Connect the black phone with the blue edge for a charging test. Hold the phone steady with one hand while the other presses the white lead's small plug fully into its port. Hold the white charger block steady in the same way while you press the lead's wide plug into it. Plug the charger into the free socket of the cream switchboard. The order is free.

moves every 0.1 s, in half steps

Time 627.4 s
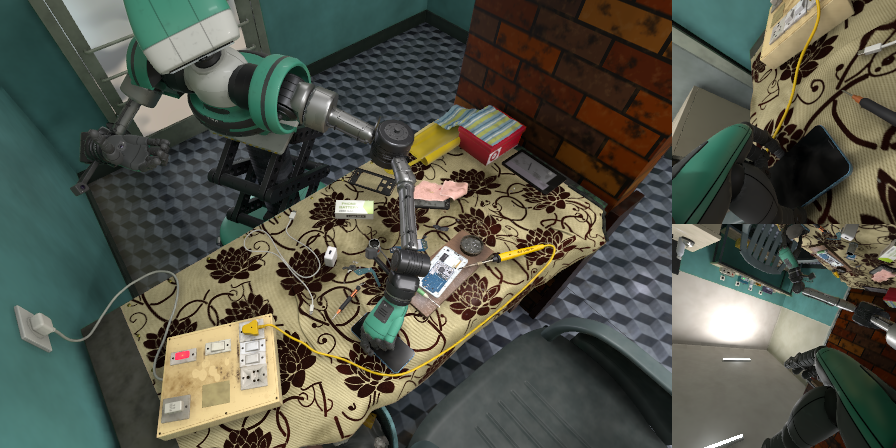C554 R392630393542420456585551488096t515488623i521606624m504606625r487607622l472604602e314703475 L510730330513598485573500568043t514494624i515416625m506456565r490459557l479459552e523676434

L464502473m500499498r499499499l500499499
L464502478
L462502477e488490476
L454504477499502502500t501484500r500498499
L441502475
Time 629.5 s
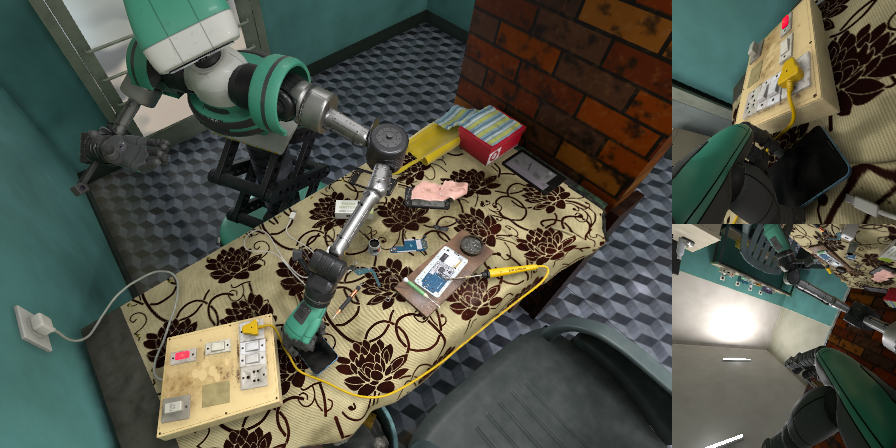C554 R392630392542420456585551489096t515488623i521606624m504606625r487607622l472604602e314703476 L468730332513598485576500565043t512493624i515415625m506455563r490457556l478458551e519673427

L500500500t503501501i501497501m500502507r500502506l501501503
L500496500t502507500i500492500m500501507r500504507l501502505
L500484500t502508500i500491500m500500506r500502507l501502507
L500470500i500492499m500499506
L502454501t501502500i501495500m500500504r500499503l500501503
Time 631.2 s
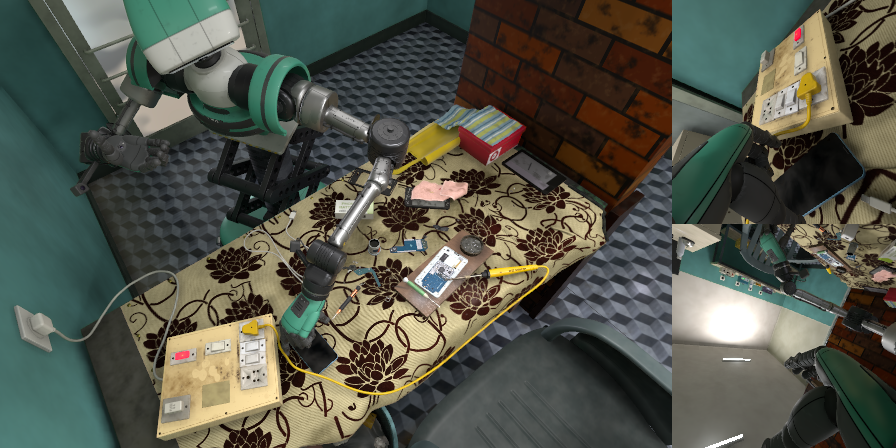C554 R392630392542420456585551489096t515488623i521606624m504606625r487607622l472604602e314703476 L468721332513598485576500565070t515511623i515396624m506457574r490460566l479461559e520669427

hold
Li500498499
Li500498499
Rt513504501i501509496m500510498r500494500l500495503 Li500497499
Rt521504500i502510496m500516496r500485502l499488506
Rt520503500i501509496m500515496r498481503l496483507
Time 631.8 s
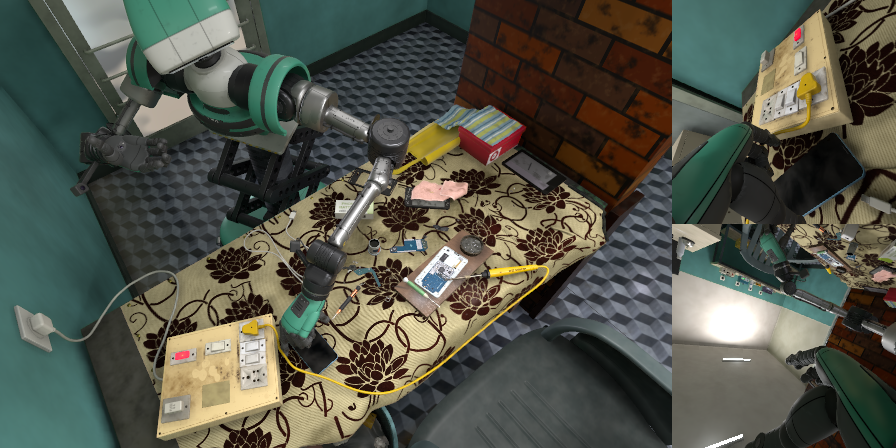C554 R392630392542420456585551489096t531491624i522613621m504619623r487596623l471596607e314703476 L468721332513598485576500565072t515512623i515394624m506457574r490460566l479461559e520669427

Rt515501498i501509495m500511496r496481501l496483506
Rt514501497i501509494m500508498r498481500l498483504
Rt516501496m500505499r500482498l500483502 Li501499499
Rt511501497r502482497l502483501
Rt509500497r502483495l504484499 Li501498499
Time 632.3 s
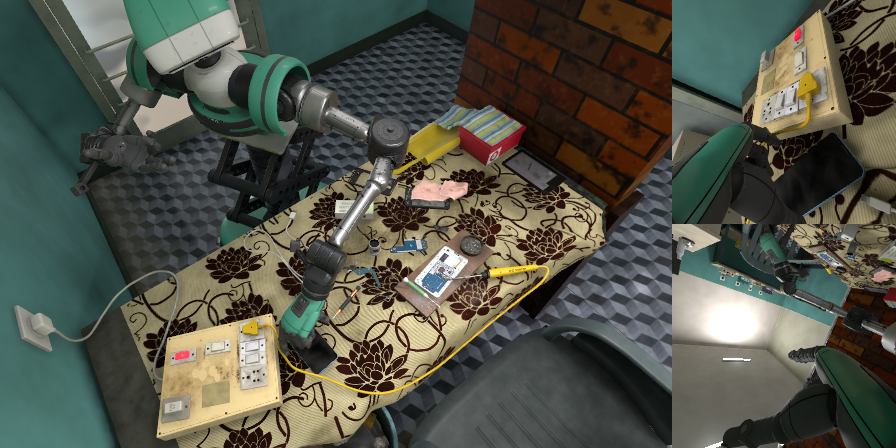C554 R392630392542420456585551489096t553493619i523620618m504629620r486566621l469568612e314703476 L468721332513598485576500565072t515512623i515395623m506457574r490460566l479461559e520669427

Rt509501497r502483494l505485498
Rt509500497r502484493l506486497
Rt510501496r502485492l506486495
Rt513502494r502486491l506486494 Li500499500
Rt515503492r502487490l505487493 Li500501500
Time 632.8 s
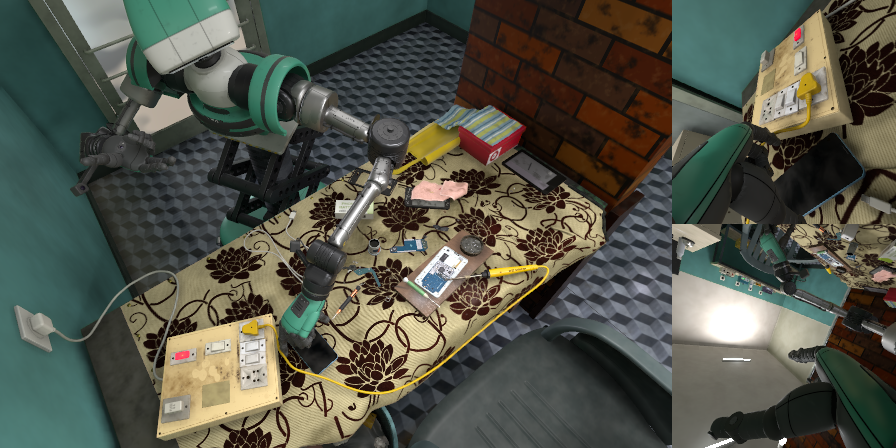C554 R392630392542420456585551489096t570494613i523620618m504629620r490541609l478545605e314703476 L468721332513598485576500565072t515512623i516394623m506457574r490460566l479461559e520669427

Rt515503491r502488489l504490493 Li500503501
Rt513503492r502489488l503493494 Li500503501
Rt509502494r502492489l503496495 Li500503501
Rt508502494r501495491l503497495 Li500503501
Rt509503492r500498493l503498496
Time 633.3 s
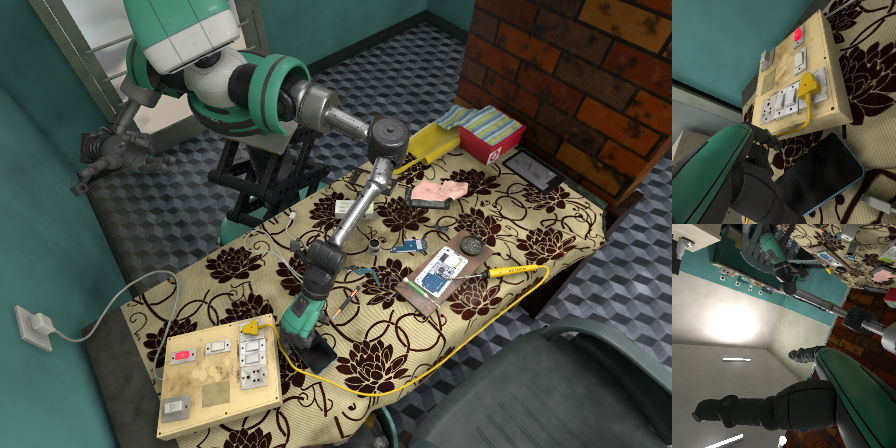C554 R392630392542420456585551489096t588498601i523620618m504629620r492528593l481534596e314703476 L468721332513598485576500565069t515512623i515401625m506457574r490460566l479461559e520669427

Rt509503492r500499494l502498496 Li500501500
Rt507503493r500500494l502499496 Li500501500
Rt506502494r500500494l502499496
Rt506502494r500500495l503499495
Rt505502495r500501495l503499495
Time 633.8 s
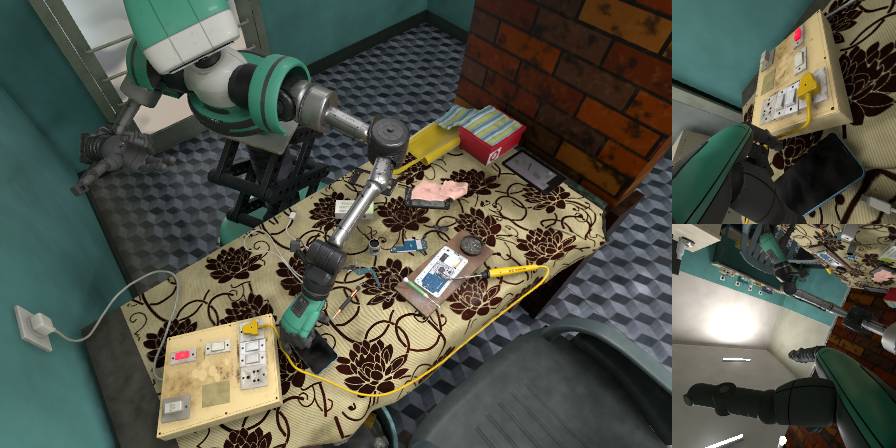C554 R392630392542420456585551489096t600502590i523620618m504629620r492528584l481531589e314703476 L468721332513598485576500565068t515512623i515403626m506457574r490460566l479461559e520669427

Rt505503494r500501495l503499495
Rt506504493r499501495l502499495 Li500501500
Rt506503493r499502495l502499495
Rt505503494r499502495l502500495
Rt506504491r500502496l502500495
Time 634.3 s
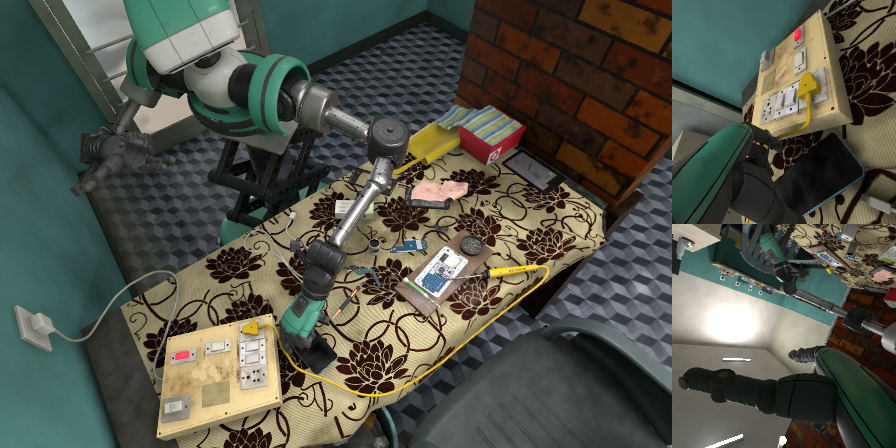C554 R392630392542420456585551489096t608507580i523620617m504629620r491530575l482530582e314703476 L468721332513598485576500565067t515512623i515404626m506457574r490460566l479461559e520669427

Rt507506488l502500495
Rt506505488l502500495 Li501500500
Rt505505489l502500495
Rt504504491l502501495
Rt503504493l501501495 Li500500501
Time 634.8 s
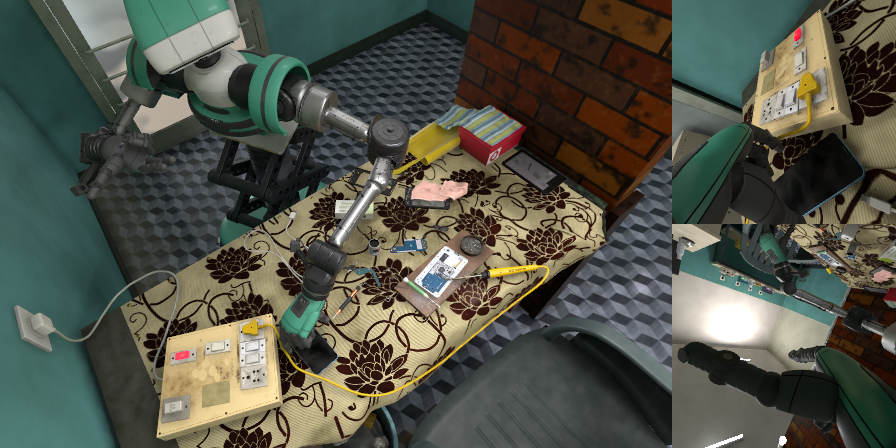C554 R392630392542420456585551489094t617515562i523620617m504629620r491531573l482530574e314703476 L468721332513598485576500565066t515512623i516405626m506457574r490460566l479461559e520669427

Rt503503494l501501495
Rl501501495 Li500501500
Rl501502495 Li500500499
Rl501502496 Li500498499
Rl501502496 Li500496499
Rl501502497
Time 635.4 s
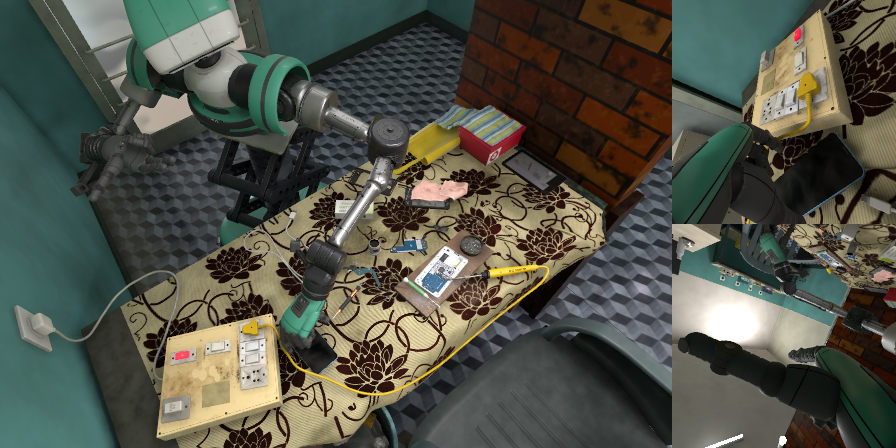C554 R392630392542420456585551489092t620517557i523620617m504629620r491531573l481532567e314703476 L468721332513598485576500565066t515512623i516406626m506457574r490460566l479461559e520669427

hold
hold
Li500499500
Li499500500
hold
hold
hold
Li501500500
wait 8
Li500500501
hold
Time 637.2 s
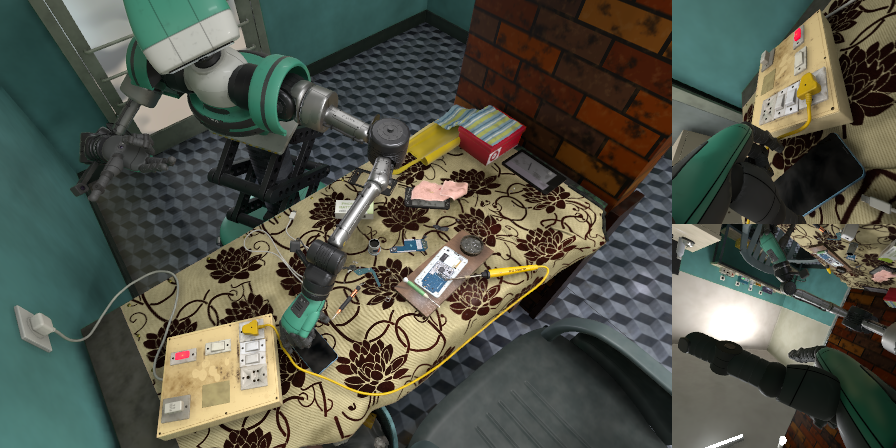C554 R392630392542420456585551489092t620518557i523620617m504629620r491531573l482534565e314703476 L468721332513598485576500565066t515512623i516405626m506457574r490460566l479461559e520669427

hold
Li500499499
Li500497499
Li500495498
Li500495499
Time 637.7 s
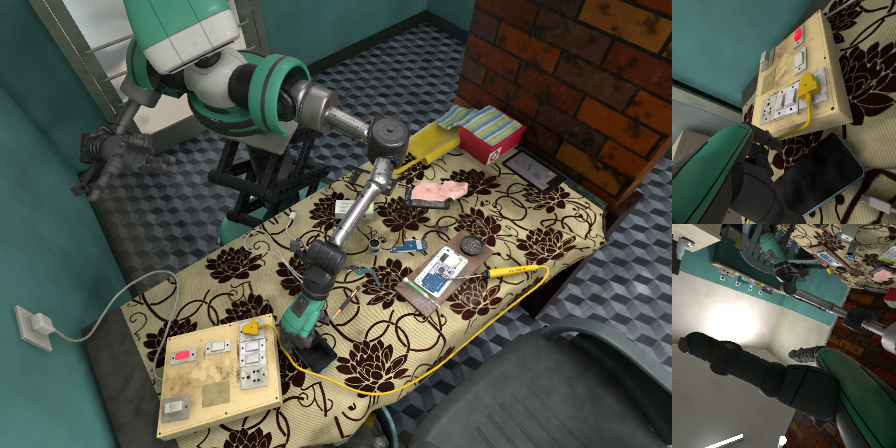C554 R392630392542420456585551489092t620518557i523621617m504629620r491531573l482534565e314703476 L468721332513598485576500565067t515512623i515404626m506457574r490460566l479461559e520669427

Li500496499
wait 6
Li501500500
hold
hold
Li500499500
hold
Li499500500
hold
hold
hold
hold
Li501499500
hold
hold
hold
Li500498499
hold
hold
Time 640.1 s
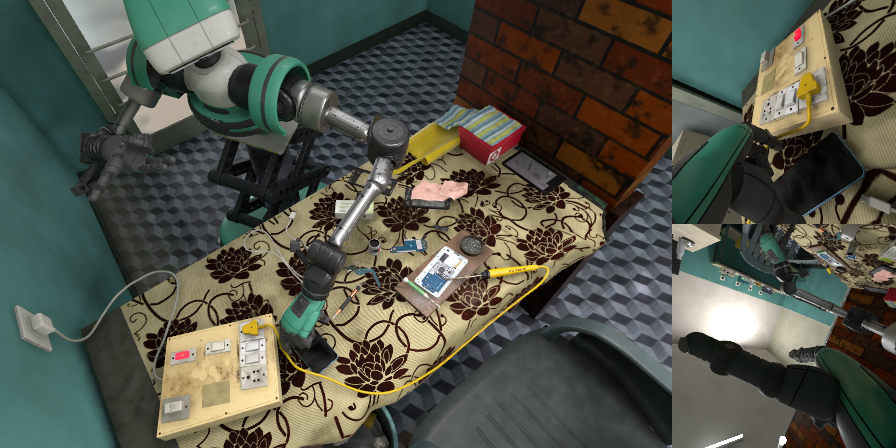C554 R392630392542420456585551489092t620518557i523621617m504629620r491531573l482534565e314703476 L468721332513598485576500565068t515512623i516403626m506457574r490460566l479461559e520669427

hold
Li500499500
hold
Li500501500
Li500501500
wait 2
Li500500501
hold
Li500501500
Li500500499
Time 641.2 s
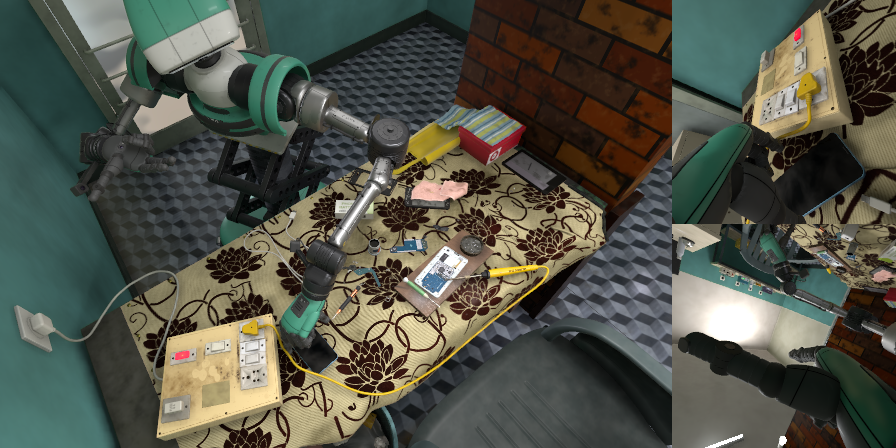C554 R392630392542420456585551489092t620518557i523621617m504629620r491531573l482534565e314703476 L468721332513598485576500565066t515512623i515405627m506457574r490460566l479461559e520669427

Li500498499
Li500496499
hold
hold
hold
hold
Li501499500
Li501500500
hold
hold
hold
hold
Li499500500
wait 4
Li501500500
hold
hold
hold
Li500499500
hold
hold
hold
Li500499500
hold
hold
Li500498500
hold
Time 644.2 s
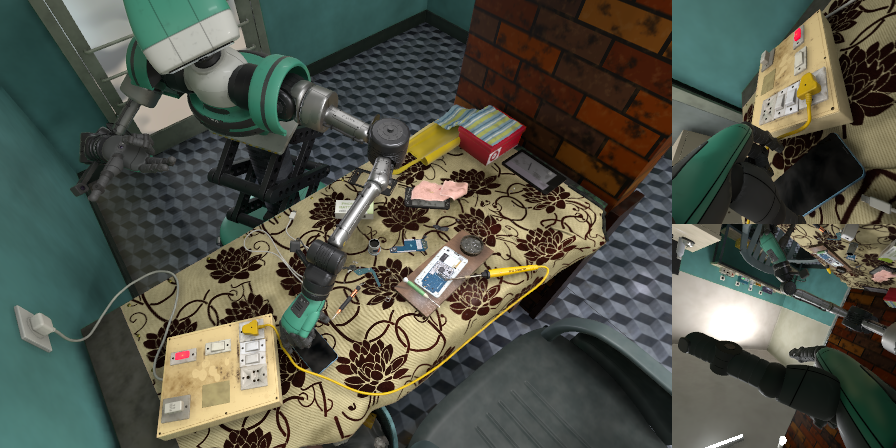C554 R392630392542420456585551489093t620518557i523622616m504629620r491531573l482534565e314703476 L468721332513598485576500565066t515512623i516405626m506457574r490460566l479461559e520669427

hold
Li500498499
Li500497499
hold
R499498502501500498500 L499498502500498500500t500492502i500504501
R500498500506498492500 L501498503500494500500t500487501i500508499
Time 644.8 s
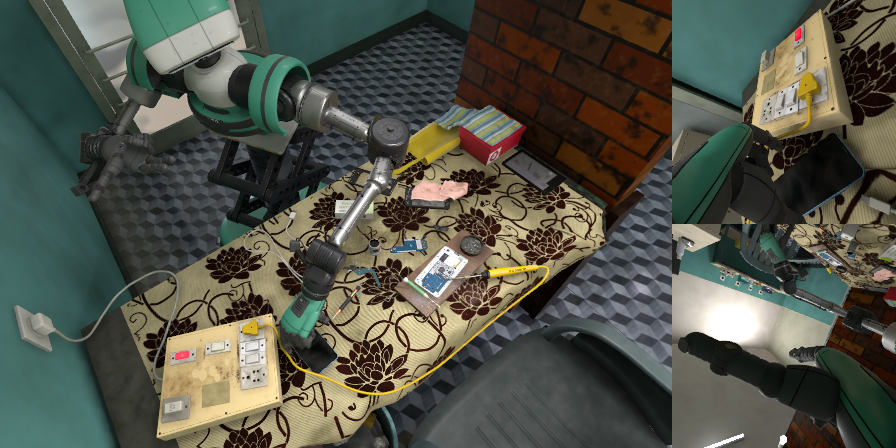C554 R391630392541420456586550489093t620518557i523622616m504629620r491531573l482534565e314703476 L468721332513598485575500566062t515508624i515406626m506457574r490460566l479461559e520669427

R500496500512494486500 L500496504500488500500t500485500i500510494
R503494499517490479500 L499496506500480500500t500489496i500507491
R501492498522490473500 L500494509500472500500t500491490i500508484
R500496496526490471500 L501494512499468502500t500488484i500510487
R499498493526490471500 L501492512499466502500t500490486i501510491
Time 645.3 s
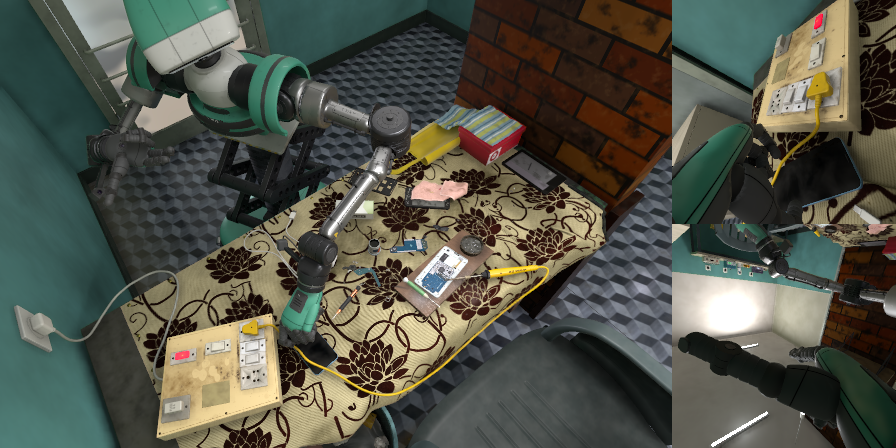C554 R391629391528422444595531504093t620518557i523622616m504629620r491531573l482534565e316705475 L468720334516598488559500581032t516486612i516424609m506457574r490460566l479461559e521661428

R497500492525490472500 L501494512499464502500t501489491i501510497
R498504490527490473500 L501496512499464502500t501490497i501510500
R496506489529490474500 L500496513500464500500t501489499i500505500
R496510489530490472500 L500494513502464501500t501493500i500502500
R497512487529492474500 L501494512501464503500t500502500i501502499m500500499r500500499
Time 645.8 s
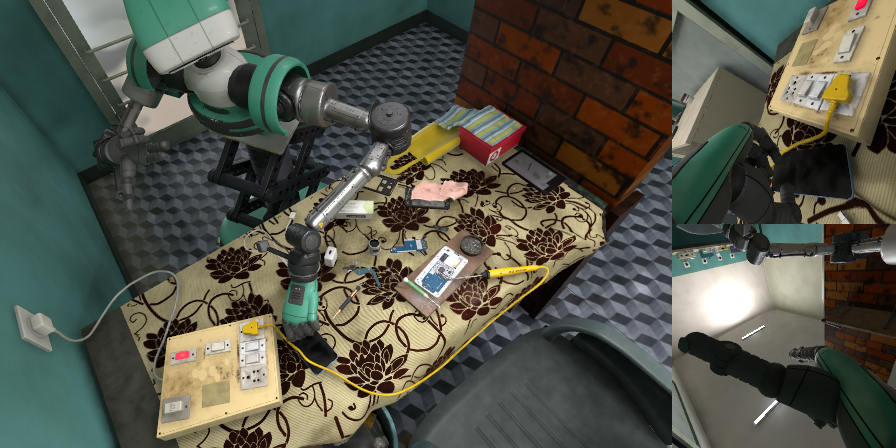C554 R390631388515433427598504517093t620518557i523622616m504629620r491531573l482534565e317706476 L468719338518598494530500595013t517472606i517433608m506457574r490460566l479461559e521658429

R498516486530492475500 L501494512499464502500t499506500i500502500m500499500r500501500
R496518485530494475500 L501494512500464500500t500499500i500502500r500500501
R496522485530494475500 L501496512500464500500m500500501r500500501
R498524486532494476500 L501496512500464500500
R501526485533492479500 L501498512500466500500t500500499i500501500
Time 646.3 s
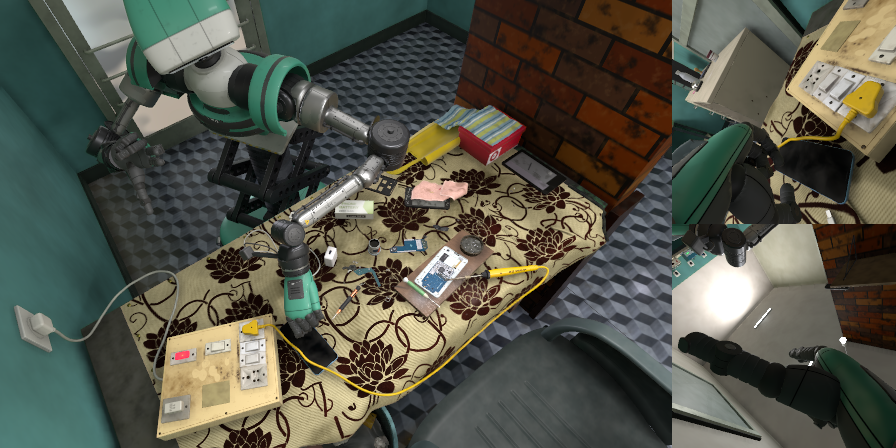C554 R389636383508451413596479520093t620518557i523622616m504629620r491531573l482534565e313703477 L469718340519598498502501600012t517473607i517435608m506456574r490460566l479461559e520670427

R501530485533494479500 L500500513500466500500t500498499i500504499m500500499r500500498l500500499
R501534485533494479500 L500500513500464500500t500498500i500501500m499500500r500500499l501500500
R502536487533494479500 L501500512500464500500t500499500i500501500m500500499
R504538488535496479500 L501502512499466502500t501499500i500498500m500500501r500500501l500500501
R505542489535496479500 L501504512502466501500
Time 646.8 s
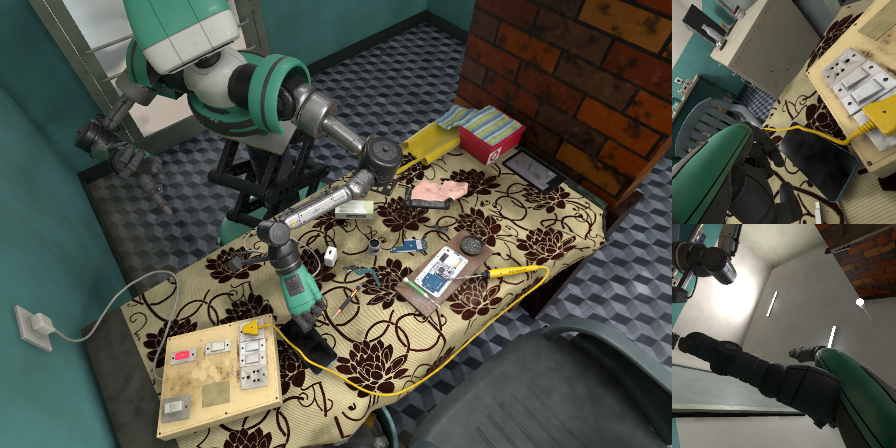C554 R389647379505481402587454514093t620518557i523622616m504629620r491531573l482534565e308697477 L469718344517598504468502595010t518471606i518436607m506457574r490460566l479461560e515680424

R506544487534496481500e484472496 L501502512502464501500i500499500
R508548488536496482500e485472495 L501502512500464500500
R509548491538496483500 L501504512500466500500
R512552495538498483500 L501504512500466500500
R514552498537498485500 L503506513500464500500
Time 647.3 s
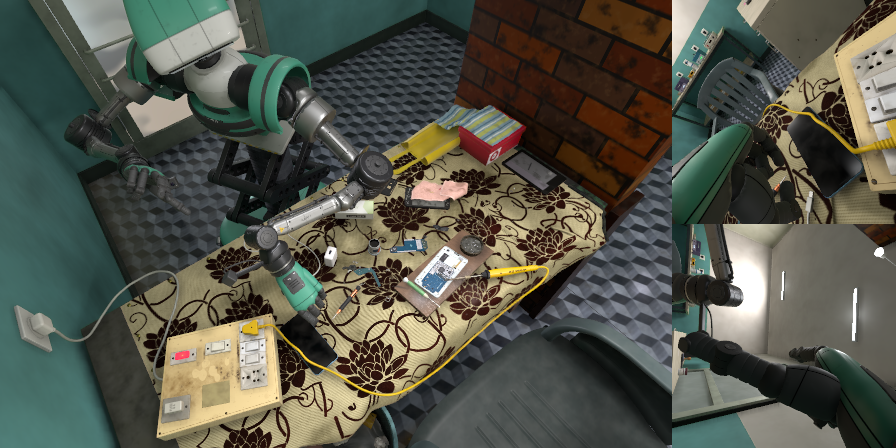C554 R391660376507509401579439500093t620518557i523622616m504629620r491531573l482534565e305691476 L469719346515598509442501582010t518470606i518435607m506457575r490460566l479461560e509688420

R516556499537498485500 L503506513500464500500e478514487
R515556501538498486500 L501508512500466500500e483500485
R519556503538498486500 L497506510499466502500e496466478
R520560505538498488500 L499508511501466503500e505440476
R522562509538498488500 L504506511499464502500e507432477
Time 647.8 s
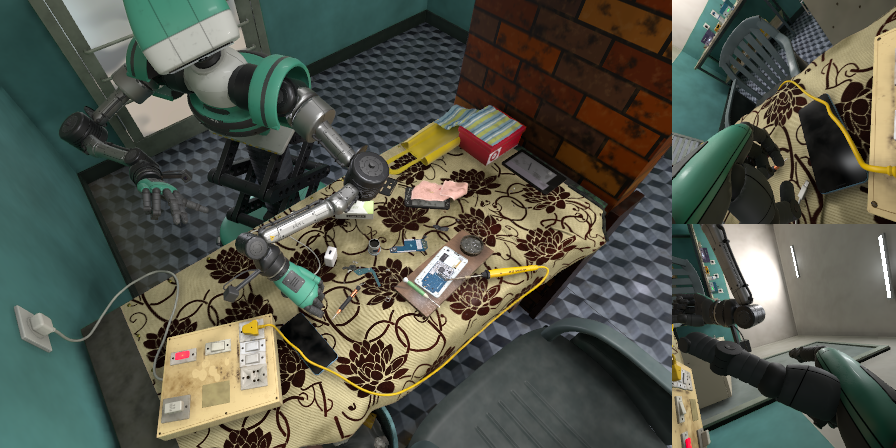C554 R396677377512540409571432480093t620518557i523622616m504629620r491531573l482534565e305687474 L469721349511599513420501559010t518470606i518435607m506457575r490460566l479461560e506683415

R523560512539500488500 L504506511499464502500e501438480
R524560514540500491500 L503508513502464501500e497448483
R524560514540500491500 L503504513502466501500e493452483
R526564520540500491500 L503508513500466500500e492460485
R527562522539500493500 L502506510499468502500e492468489
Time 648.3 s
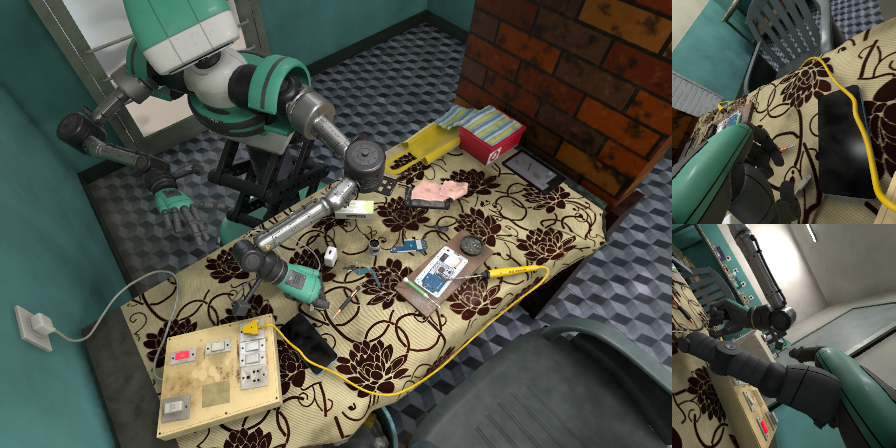C554 R403696382518570431564438454093t620518557i523622616m504629620r491531573l482534565e306685470 L470723353505599515404501528010t518470606i518435607m506457575r490460566l479461560e505670411

R528560525540500496500 L503506508499474502500e493478492
R529560528540500496500 L503504508500478500500
R530562533540500496500 L501504507502484501500e496492496
R528558534539502497500 L500502504502490501500
R528552534538502499500e517488479
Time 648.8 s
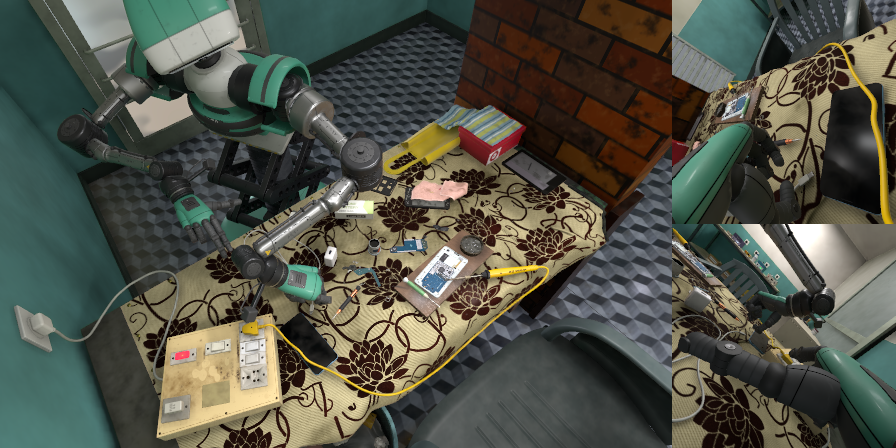C554 R411712391520589459561456434093t620518557i523622616m504629620r491531573l482534565e310683466 L470724355502599516401500513010t518470606i518435607m506457575r490460566l479461560e504666409

R526546533536500500500e517488479
R522536527529500501500e516492481 L500498500
R518526518521500499500e513498487
R510512507
hold
